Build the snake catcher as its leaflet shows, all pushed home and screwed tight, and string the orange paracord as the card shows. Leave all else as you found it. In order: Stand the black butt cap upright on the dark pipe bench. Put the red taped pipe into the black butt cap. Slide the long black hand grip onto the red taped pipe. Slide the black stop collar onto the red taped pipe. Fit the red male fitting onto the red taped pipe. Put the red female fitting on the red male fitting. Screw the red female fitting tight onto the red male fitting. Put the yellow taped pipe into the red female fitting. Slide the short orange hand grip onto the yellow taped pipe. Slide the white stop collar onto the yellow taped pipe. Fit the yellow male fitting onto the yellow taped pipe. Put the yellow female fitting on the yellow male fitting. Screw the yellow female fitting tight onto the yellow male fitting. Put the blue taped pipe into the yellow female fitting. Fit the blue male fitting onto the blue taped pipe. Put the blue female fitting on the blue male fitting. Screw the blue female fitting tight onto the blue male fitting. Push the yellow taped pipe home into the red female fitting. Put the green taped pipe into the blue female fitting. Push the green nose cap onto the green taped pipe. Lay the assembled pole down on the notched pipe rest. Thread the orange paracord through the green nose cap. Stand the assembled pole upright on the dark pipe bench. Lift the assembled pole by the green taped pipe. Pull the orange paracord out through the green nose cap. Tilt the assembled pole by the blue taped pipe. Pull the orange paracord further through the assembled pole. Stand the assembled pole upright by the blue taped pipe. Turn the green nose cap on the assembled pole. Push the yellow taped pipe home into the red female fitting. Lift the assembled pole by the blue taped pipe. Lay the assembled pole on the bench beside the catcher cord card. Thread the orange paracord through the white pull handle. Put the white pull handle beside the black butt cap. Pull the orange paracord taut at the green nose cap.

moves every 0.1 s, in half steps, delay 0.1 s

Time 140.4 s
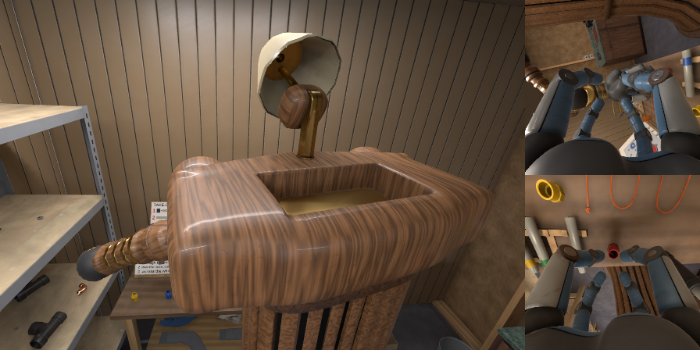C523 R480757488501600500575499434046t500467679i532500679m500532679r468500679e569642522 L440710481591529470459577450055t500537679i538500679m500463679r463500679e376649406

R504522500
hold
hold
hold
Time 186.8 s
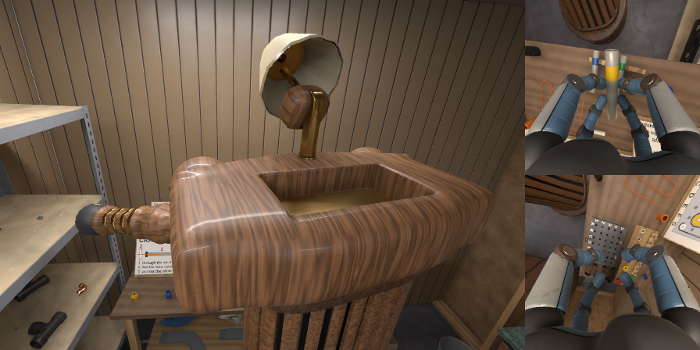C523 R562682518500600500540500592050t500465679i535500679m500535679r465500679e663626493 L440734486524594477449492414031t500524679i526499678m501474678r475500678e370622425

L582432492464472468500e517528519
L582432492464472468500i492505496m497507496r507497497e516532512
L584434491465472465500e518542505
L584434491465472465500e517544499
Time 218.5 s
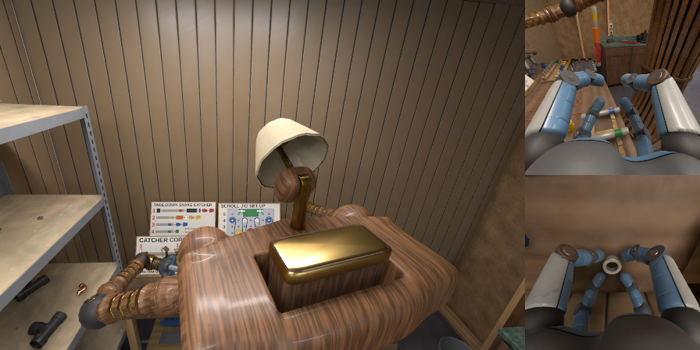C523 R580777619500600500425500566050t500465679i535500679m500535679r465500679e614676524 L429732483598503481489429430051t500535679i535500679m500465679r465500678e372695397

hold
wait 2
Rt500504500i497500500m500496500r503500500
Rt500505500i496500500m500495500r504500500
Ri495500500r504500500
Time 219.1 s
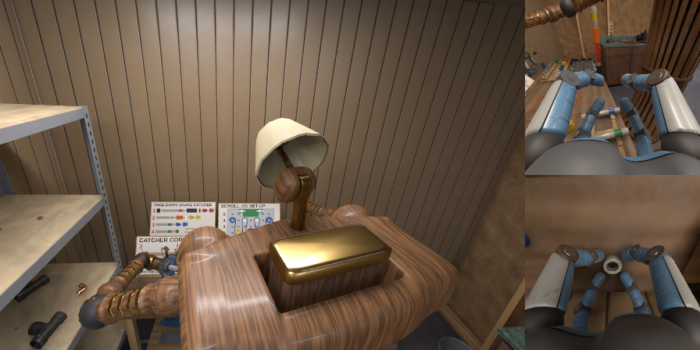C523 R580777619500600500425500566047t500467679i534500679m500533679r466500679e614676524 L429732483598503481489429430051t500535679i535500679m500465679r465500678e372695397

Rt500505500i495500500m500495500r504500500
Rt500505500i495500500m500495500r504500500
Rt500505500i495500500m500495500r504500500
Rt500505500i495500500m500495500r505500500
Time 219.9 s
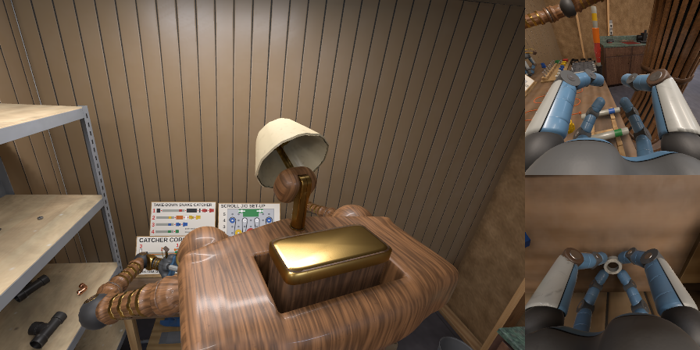C523 R580777619500600500425500566035t500473679i527500679m500527679r475500679e614676524 L429732483598503481489429430051t500535679i535500679m500465679r465500678e372695397

Rt500506498i492500497m500492497r504500497
hold
hold
R503482497r505499498
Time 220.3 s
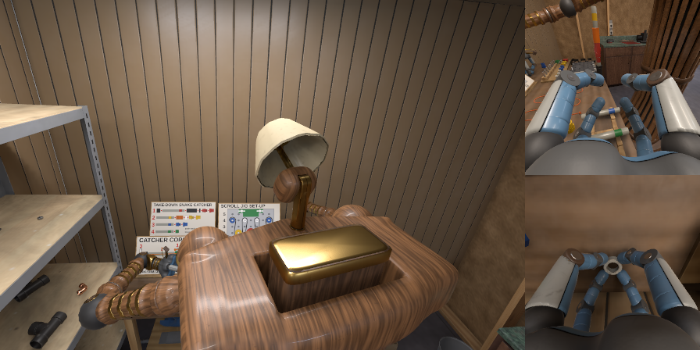C523 R579777619500600500425500566031t500475679i526500679m500526679r475501678e614676524 L429732483598503481489429430051t500535679i535500679m500465679r465500678e372695397

R503462497
R501434497e513464505
R499414494t500505498r505500498e518454507
R494402483i493500497m499492497e528452503
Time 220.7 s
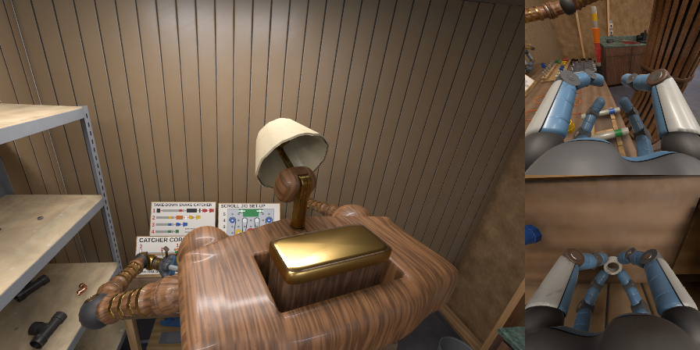C523 R580767619500600501425500566031t500475679i526500679m500526679r475500678e618672524 L429732483598503481489429430051t500535679i535500679m500465679r465500678e372695397

R488402468t500506498i492500497r506500498e534456498
R481410452i491500496m500491496r507500497e541460493
R472422438e541466488
R467432427t500506497i492500496e536472488
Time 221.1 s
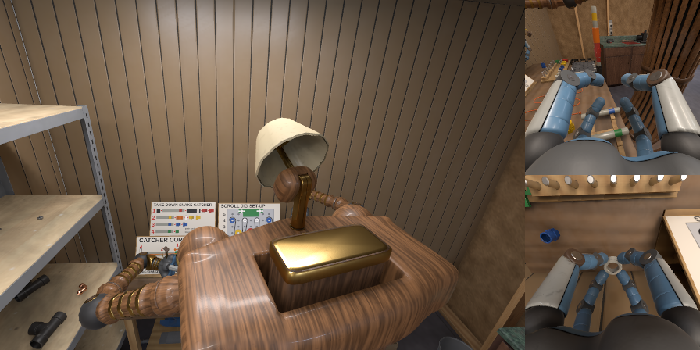C523 R576747611501600501425500566031t500475679i526500679m500526679r475500679e629661522 L429732483598503481489429430051t500535679i535500679m500465679r465500678e372695397

R464438420496498502500e532474488
R463440418e529478487
R463442418496500502500e524476489
R463442418
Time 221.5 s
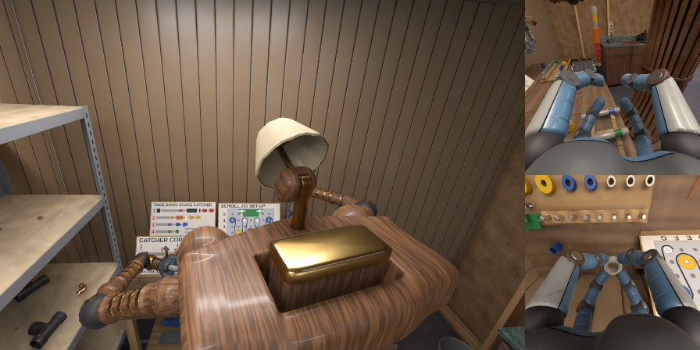C523 R568733594500600501424499565031t500475679i526500679m500526679r475501679e639655518 L429732483598503481489429430051t500535679i535500679m500465679r465500678e372695398

R462442419
R462442419
R463442418e507474497
R463442418e503470501
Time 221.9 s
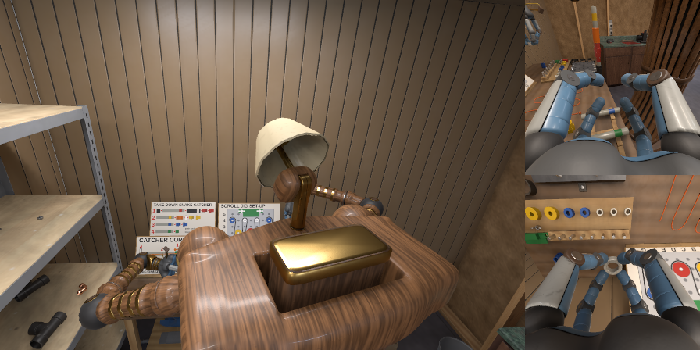C523 R560720577500600501424499565031t500475679i526500679m500526679r475501679e645649515 L429732483598503481489429430051t500535679i535500679m500465679r465500678e372695398

R463442418e498472501
R462442419e495476504
R462438419e492472506
R463444418e488476508
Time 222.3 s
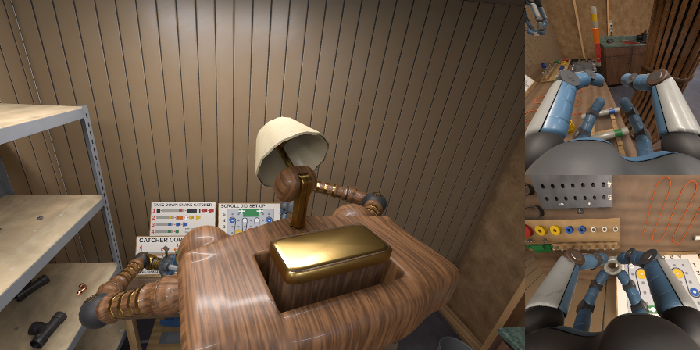C523 R550706557500600501424499565031t500475679i526500679m500526679r475501679e646641515 L429732483598503481489429430051t500535679i535500679m500465679r465500678e372695398

R463440418e484470509
R463442418e481470511
R462442419e475466513
R463442418
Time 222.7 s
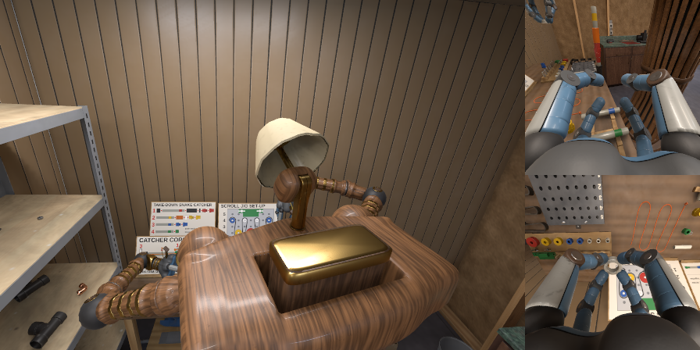C523 R543695542500600501424499565031t500475679i526500679m500526679r475501679e645635515 L429732483598503481489429430051t500535679i535500679m500465679r465500678e372695398

R463442418t499507497i492501497m499491496r506499498
R461442417
R460446415e459460516
R461454412e456456515
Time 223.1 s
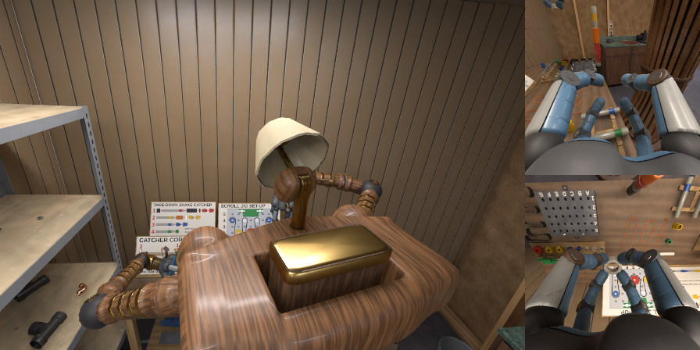C523 R534682524500600501424499565031t500475679i525501679m499526679r475500679e639627518 L429732483598503481489429430051t500535679i535500679m500465679r465500678e372695398

R459464409
R458476405
R458488405
R458498411t499507497i493500497m501491496r506501497
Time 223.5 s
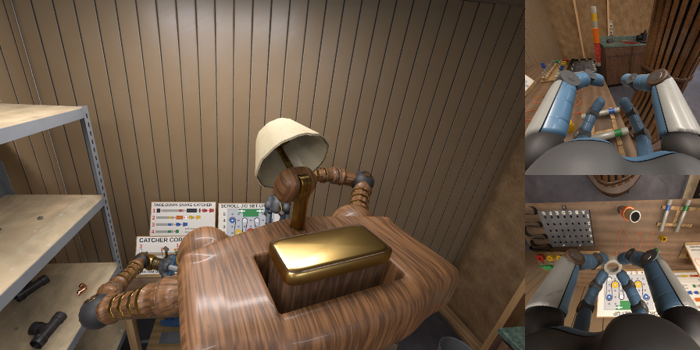C523 R525676504500600501424499565031t500475679i525501679m499526679r474500679e629617522 L429732483598503481489430430051t500535679i535500679m500465679r465500678e372695398

R464508420
R476518445
R489522470e477504508
R498514486e493506503
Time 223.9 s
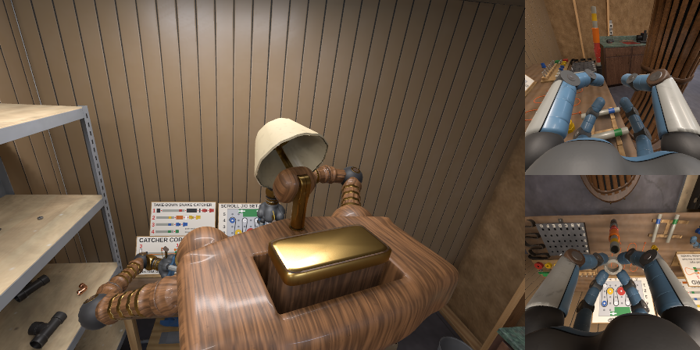C523 R518678490501600501424500565031t500476679i526501679m500526679r475501679e616614526 L429732483598503481489430430051t500535679i535500679m500465679r465500678e372695398

hold
hold
hold
hold
R502502495
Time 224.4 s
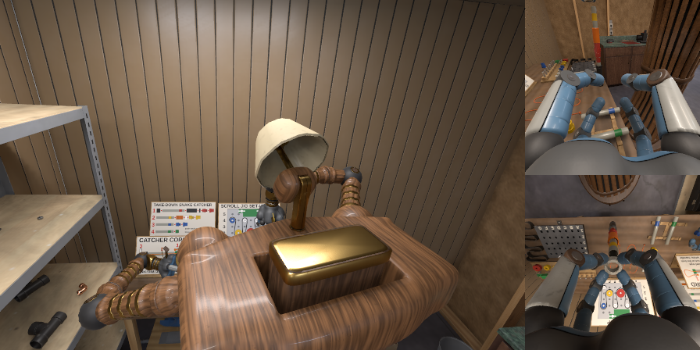C523 R518679489500600500424500565031t500476679i526501679m500526679r475501679e615614526 L429732483598503481489430430051t500535679i535500679m500465679r465500678e372695398

R503504492
R504506489
R503506488
R503506488
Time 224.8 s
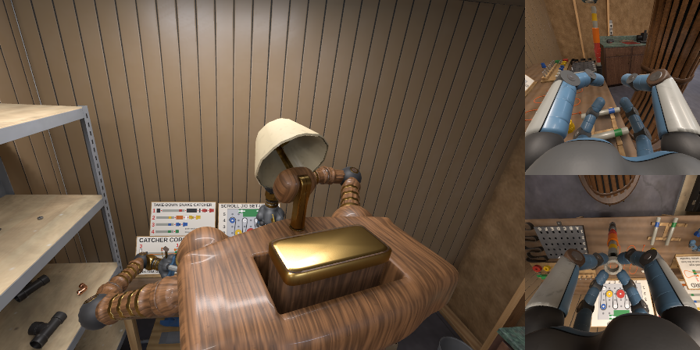C523 R518680488500600500424500565031t500476679i526501679m500526679r475501679e614614526 L429732483598503481489430430051t500535679i535500679m500465679r465500678e372695398

R504506489
R504506489
R503506492
R503508497
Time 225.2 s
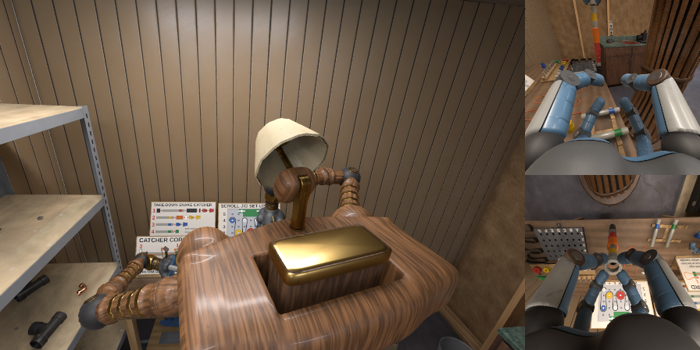C523 R518682486500600500424500565031t500476679i526501679m500526679r475501679e613615527 L429732483598503481489430430051t500535679i535500679m500465679r465500678e372695398

R504510498
R504510498
R504510498
R504508498
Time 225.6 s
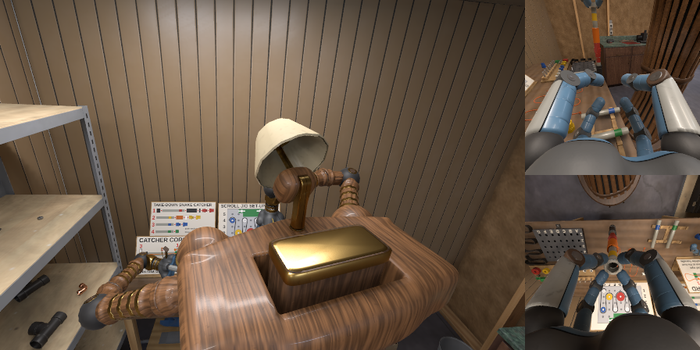C523 R518684485500600500424500565031t500476679i526501679m500526679r475501679e613616527 L429732483598503481489430430051t500535679i535500679m500465679r465500678e372695398

R504504498
hold
hold
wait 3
R506500499
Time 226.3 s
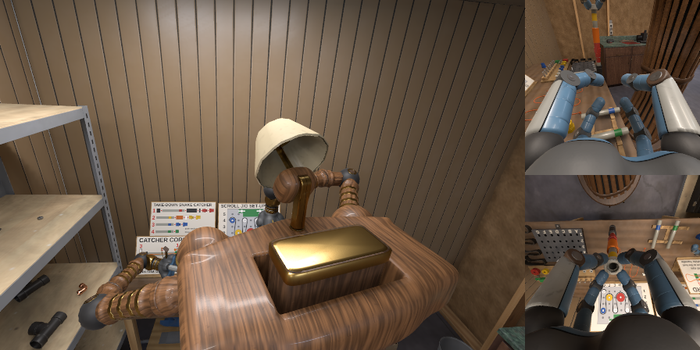C523 R518686485500600500424500565031t500476679i526501679m500526679r475501679e613617527 L429732483598503481489430430051t500535679i535500679m500465679r465500678e372695398

hold
hold
hold
R502508499
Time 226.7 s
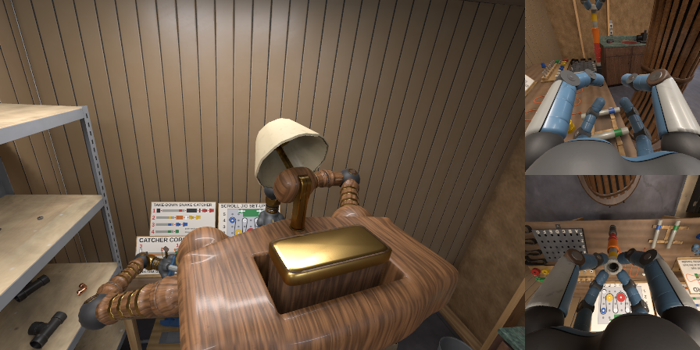C523 R518686485500600500424500565031t500476679i526501679m500526679r475501679e614617527 L429732483598503481489430430051t500535679i535500679m500465679r465500678e372695398

R502518499
R504530498
R504540498t499506497i493501497m499490496r506499498
R504544498e498524505
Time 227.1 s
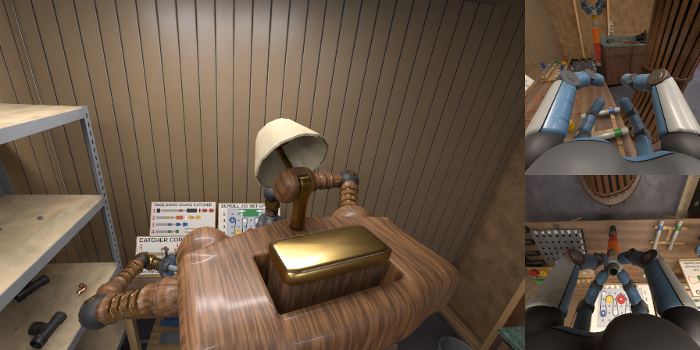C523 R518691486500600500424500565031t500476679i526501679m500526679r475501679e613619528 L429732483598503481489430430051t500535679i535500679m500465679r465500678e372695398

R504542498e500520504
R504534498
R503522497
R501510497i494500497m500491496r505500497
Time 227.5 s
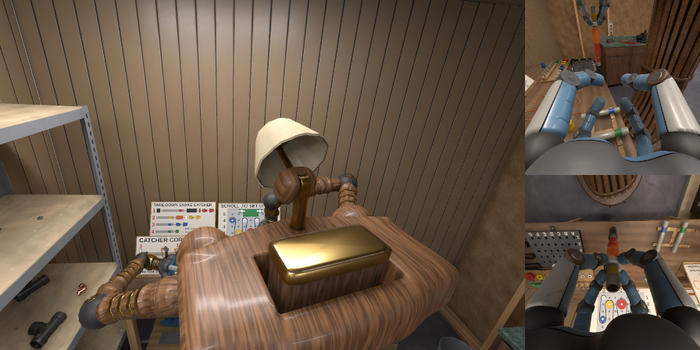C523 R518700486500600500424500565031t500476679i526501679m499526679r475500679e613624529 L429732483598503481489430430051t500535679i535500679m500465679r465500678e372695398

Rt500505498i495500498m500492497
hold
Rr504500498
Rt499506497i492500496m500489495r507500497
R504504498t499512494i483500492m500481490r515500493
R504510498t499519489i474500485m500472483r524500486
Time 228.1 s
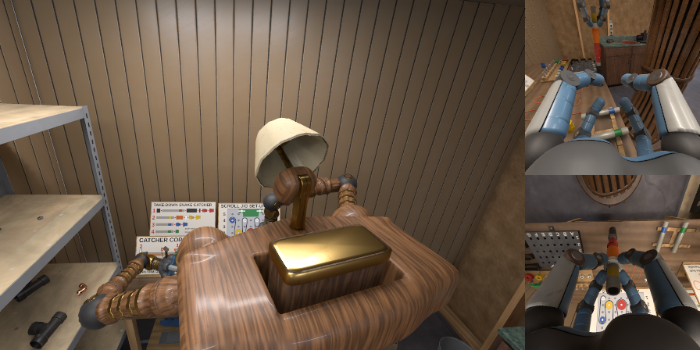C523 R518701485500600500424500565031t500475679i526501679m499526679r474500679e612625529 L429732483598503481489430430051t500535679i535500679m500465679r465500678e372695398

R504512498t499522487i471500482m500468480r528500483
R504516498t499524486i468500480m500465478r531500481
R504520500t499526484i465500477m501462475r534500478
R504522500t500527484i463499475r536500476
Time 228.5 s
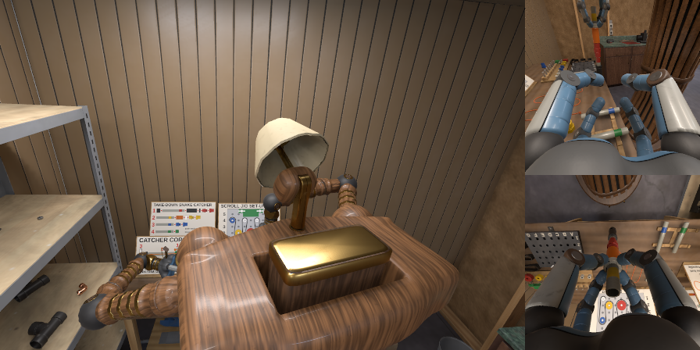C523 R518702485500600500424500565028t500477678i524501678m499525678r476500677e612626529 L429732483598503481489430430051t500535679i535500679m500465679r465500678e372695398

R504526500
R503500501500500500500t500526484
hold
hold
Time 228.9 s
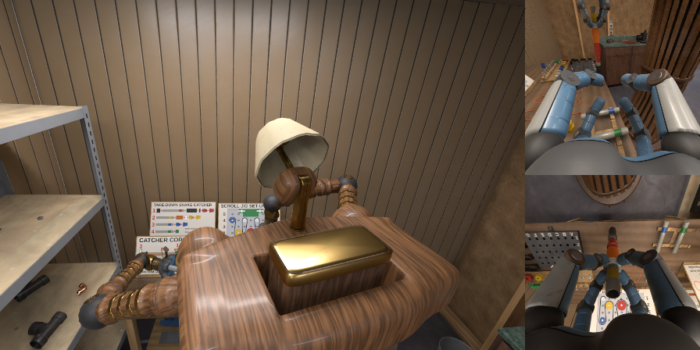C523 R518701486500600500424500566028t500477678i524500678m500524678r476501677e613626529 L429732483598503481489430430051t500535679i535500679m500465679r465500678e372695398

hold
hold
R503502497
hold
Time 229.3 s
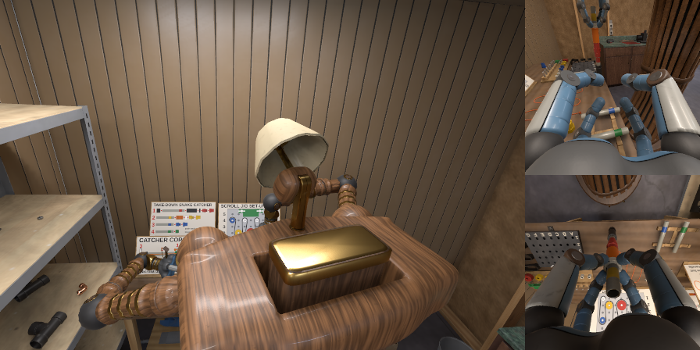C523 R518701486500600500424500566028t500477678i524500678m500524678r476501677e612626529 L429732483598503481489430430051t500535679i535500679m500465679r465500678e372695398

hold
R504500498
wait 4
Ri463501474m499462474r536498476
hold
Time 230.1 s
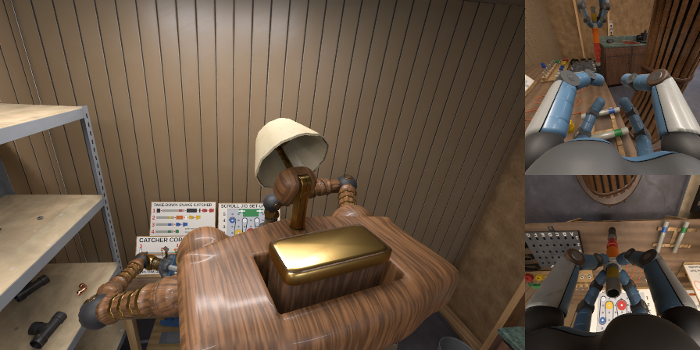C523 R518701486500600500424500566028t500477678i524500678m500524678r476501677e612626529 L429732483598503481489430430051t500535679i535500679m500465679r465500678e372695398

hold
Rt500524485i466501478m499465478r533499479 L488502499503502507500t500498500i499500500
Rt500511494i483500492m500483492r516499492 L469504499508506518500t500498499i497500499m500502499r501500499
Rt500499500i500500501m500499500r501500500 L447506499513508529500t500495498i493500497m500506498r506500498
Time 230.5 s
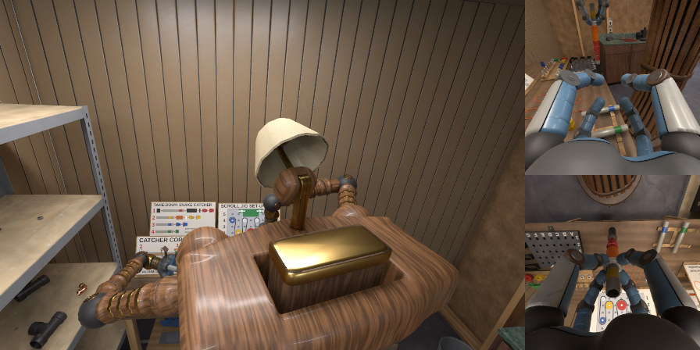C523 R518701486500600500424500565028t500477678i524500678m500525678r476501677e612626529 L427732483598508480491430429050t500534679i534500679m500465679r465500678e371694398

Rt500499500i501500500m500501500r499500500 L429508499519512538500t500499499i499500499m499500500r499500500e475436522
Rt500499500i501500500m500502500r499500500 L420508496521514543500t500497499i496500499m500503499r503500499e471424519
R504500498t500499499i501500498m500502499r498500499 L418510497521514547500t500495498i494500498m500505498r505500498
R504484498t500497499i503500499m500503499r497500499 L418510497522514549500i494500498
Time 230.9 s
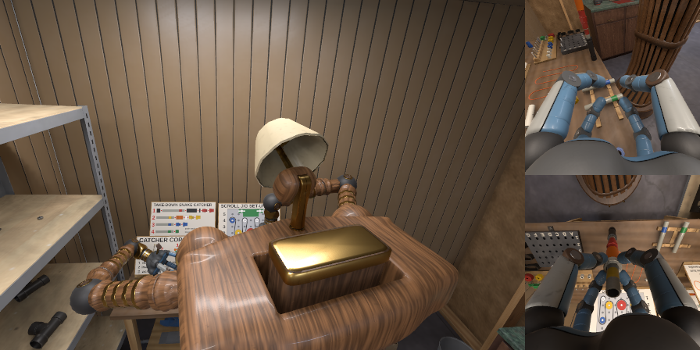C523 R518701486500600500424500565033t500474679i527500679m500527679r474500678e612626529 L410736483589538475503441420044t500531678i530500677m500468677r468500677e366681401

R504462498t500491500i509500500m500508500r491500500 L418510497521514547500t500497499m500505498r505500498e481434497
R504438498i508500501r491500501 L418510497521512547500t500505502i505500502m500495502r495500502e482436495
R506420499500502500500m500505501r494500502 L417510495522514549500t500506503i507500503m500495503r495500503e484442489
R523414507500508500500 L417512495522514549500i507500503e487446480
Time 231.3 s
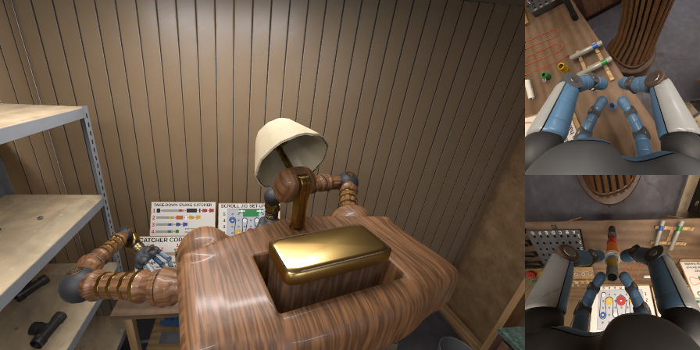C523 R518691486499600500424499566048t500466679i534500679m500534678r466500678e613622528 L390740483567570476512458410040t500530677i527500677m500471677r471500676e361667399

R543420518500518500500 L420512496523514547500e489450474
R569446533499528498500 L420512496523512547500e490454472
R586472541499536498500 L420512496522512549500
R595490545500540500500 L419518495522514549500
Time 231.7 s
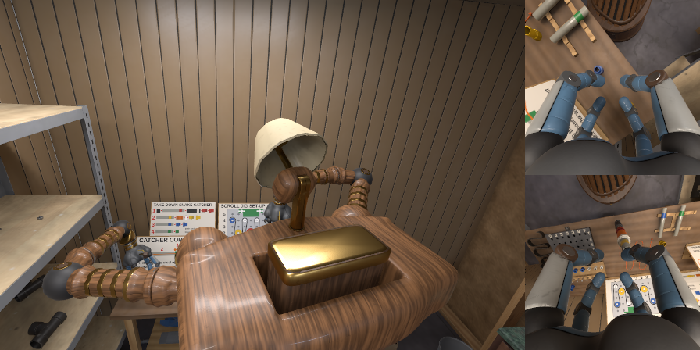C523 R529677491500600500436500577050t500465679i535500679m500535679r465500679e626613522 L370744482536592485514479403046t500533679i533500679m500467679r467500678e358656393

R595498545500540500500e608510439 L423524495523514547500
R594502544499540498500 L434544494519510538500
R592504544499540498500 L450560496513506529500e502514484
R590508545501540497500 L475560498508504518500e502520499
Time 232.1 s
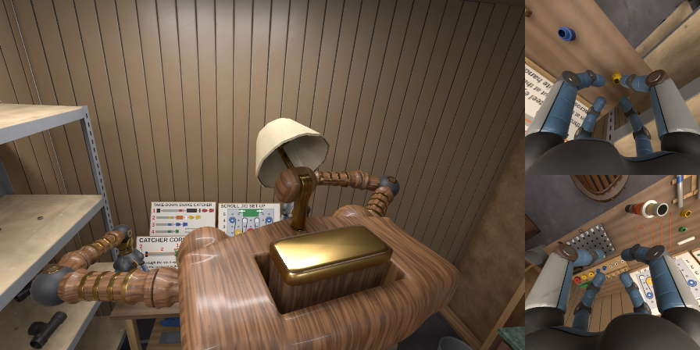C523 R550677501499600500463500593050t500465679i535500679m500535679r465500679e651616507 L352752482505600497508497400046t500533679i533500679m500467679r467500679e357652384

R593510546501540497500 L496546500e502522505
R593514546502540499500 L505526498
R592516544502540499500
R588516540501538497500e550510436
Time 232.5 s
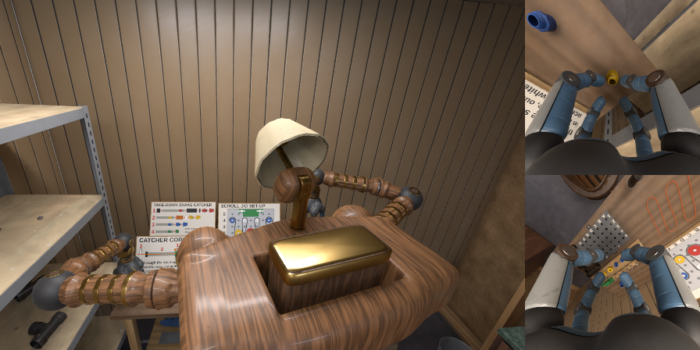C523 R569679511499600500493500600050t500465679i535500679m500535679r465500679e669621490 L350761482500600500507500400046t500533679i533500679m500467679r467500679e358656384

R580514537501534497500
R561510530501528497500
R541506519502518499500
R519504509502508499500
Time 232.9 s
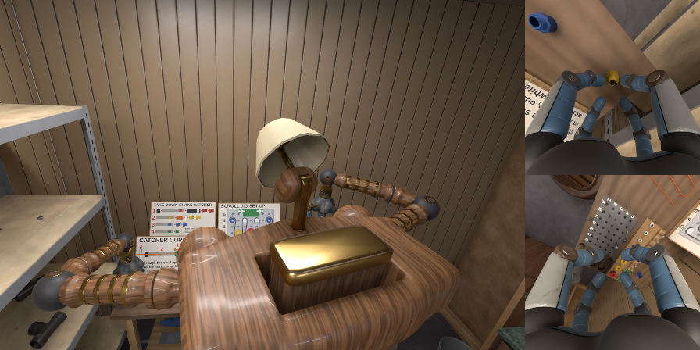C523 R585682519500600500517501599050t500465679i535500679m500535679r465500679e679624477 L350761482500600500507500400046t500533679i533500679m500467679r467500679e358656384

hold
hold
R501498497
L502500499t500498500i499500500m500501500r501500500
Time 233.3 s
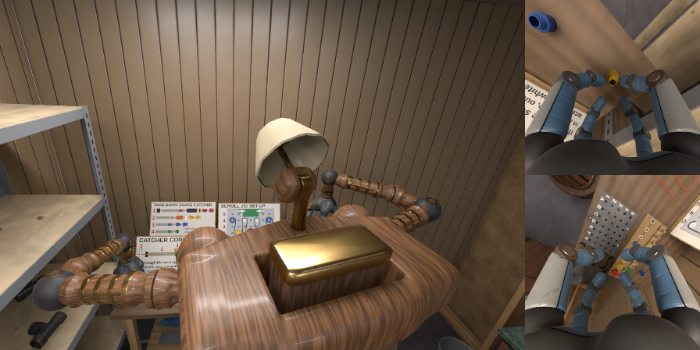C523 R586683520500600500519500598050t500465679i535500679m500535679r465500679e680625475 L350761482500600500507500400046t500533679i533500679m500467679r467500679e358656384

L502508499t500497499i496500499m500504499r504500499
L502518499t500499500i499500500m500501500r501500500
L501530497
L501542497
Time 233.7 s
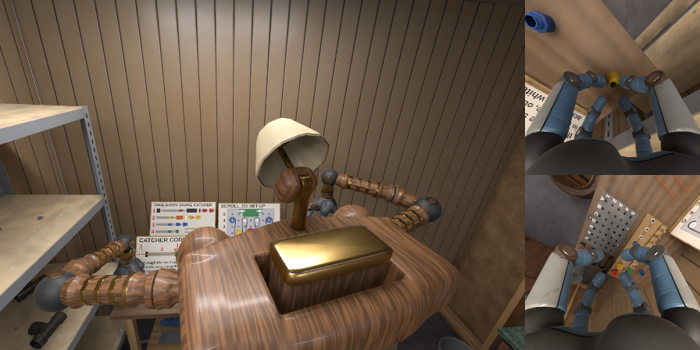C523 R587683520500600500519500598050t500465679i535500679m500535679r465500679e680625475 L350765482500600500507500400042t500531679i531500678m500469678r469500678e358659384

L502548499
L502546499e506526513
L501534497e504516509
L503522497
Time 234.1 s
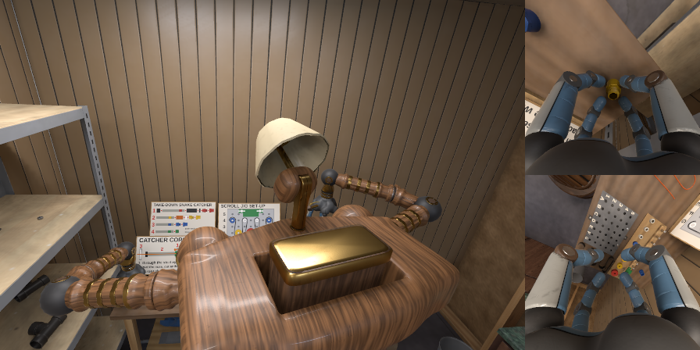C523 R586682520500600500518500598050t500465679i535500679m500535679r465500679e680625475 L350774482500600500507500400043t500531679i531500679m500469678r469500678e359664386

L501510497
hold
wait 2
Lt500495500i496500500m500504500r504500500
hold
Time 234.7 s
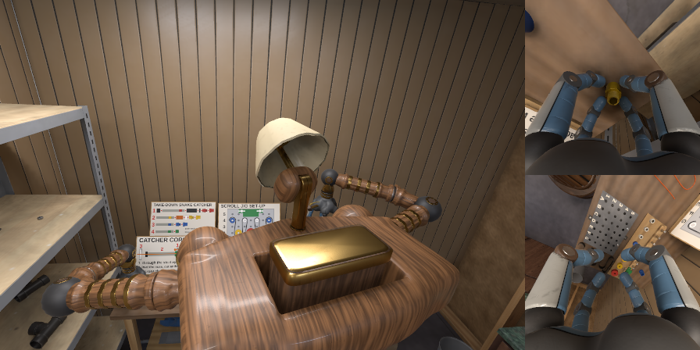C523 R587683520500600500518500598050t500465679i535500679m500535679r465500679e680625475 L350776482500600500507500400043t500531679i531500679m500469678r469500678e360665386

Lt500495500i495500500m500504500
Lt500495500i495500500m500504500r504500500
Lt500495500i495500500m500504500r504500500
Lt500495500i495500500m500504500r504500500
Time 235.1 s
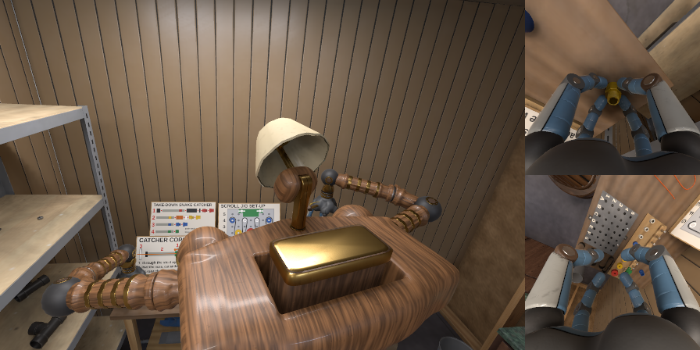C523 R587683520500600500518500598050t500465679i535500679m500535679r465500679e680625475 L350776482500600500507500400032t500525679i526500679m500474679r473500679e360665386

Lt500495500i495500500m500505500r504500500
Lt500495500i495500500m500505500r504500500
Lt500500499i499500500m500500499r505500501
L501498497t500493496i491500495m500509495r508500496
